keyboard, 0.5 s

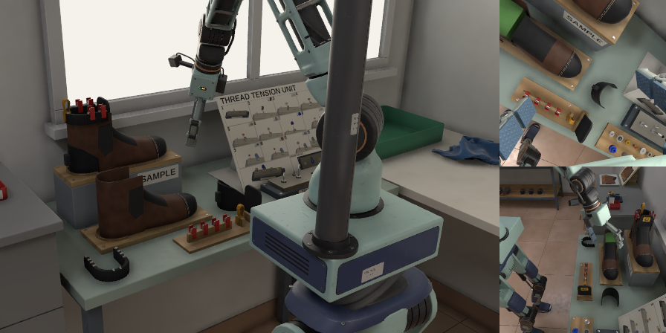R -123 488 1446, -19 93 31, 7 -31 95, 138. Base. Camera 757, 1 38 93, 100 -3 0

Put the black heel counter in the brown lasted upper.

> d6 f21 w12 k1 q5 l4 x40
